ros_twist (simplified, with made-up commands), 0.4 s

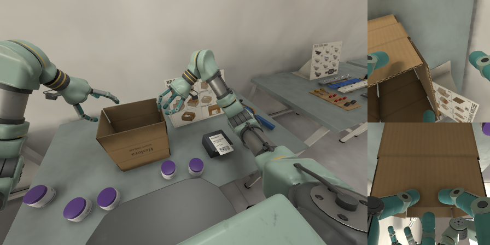R 533 -99 261, 0 69 -72, -86 36 35, 29, tips 0 -22 146, 19 11 147, -19 11 146. L 610 146 285, 35 -33 -88, 91 34 23, 112, tips 0 64 147, 55 -32 147, -56 -32 147. Base. Head -20 44. Camera 104 -29 592, 67 -25 -70, -35 -94 0

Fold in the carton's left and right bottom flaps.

right_twist: {linear: {x: -0.001, y: 0.009, z: 0.001}, angular: {x: 0.00, y: 0.00, z: 0.00}}
right_gripper: {position: 0.029}
right_thumb: {thumb_x: 0.000, thumb_y: 0.000, thumb_z: 0.000}
right_index: {index_x: 0.000, index_y: 0.000, index_z: 0.000}
right_middle: {middle_x: 0.000, middle_y: 0.000, middle_z: 0.000}
left_twist: {linear: {x: 0.000, y: -0.017, z: 0.001}, angular: {x: 0.00, y: 0.00, z: 0.00}}
left_gripper: {position: 0.112}
left_thumb: {thumb_x: 0.000, thumb_y: 0.000, thumb_z: 0.000}
left_index: {index_x: 0.000, index_y: 0.000, index_z: 0.000}
left_middle: {middle_x: 0.000, middle_y: 0.000, middle_z: 0.000}
cmd_vel: {linear: {x: 0.000, y: 0.000}, angular: {z: 0.000}}
head: {pan: 0.00, tilt: 0.00}
